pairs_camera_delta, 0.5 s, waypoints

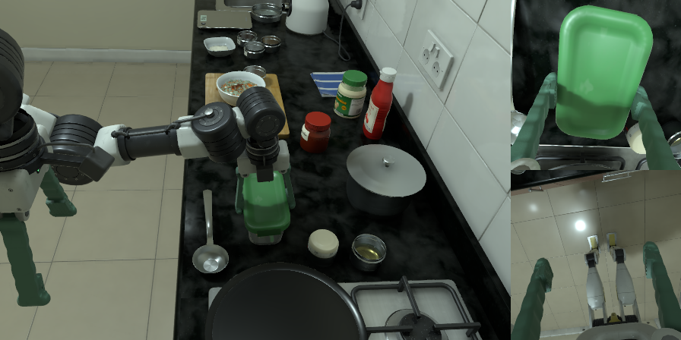R -261 100 559, -6 75 66, 8 67 -74, 124. L 21 71 965, 5 69 72, 99 -10 3, 97. Camera 765, 6 -75 -66

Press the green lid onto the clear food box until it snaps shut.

R: position x=+0 y=+0 z=+0 rotation rx=+0.0 ry=+0.0 rz=+0.1 | L: position x=+3 y=-2 z=+7 rotation rx=-2.9 ry=-2.6 rz=+2.6 grip=-12
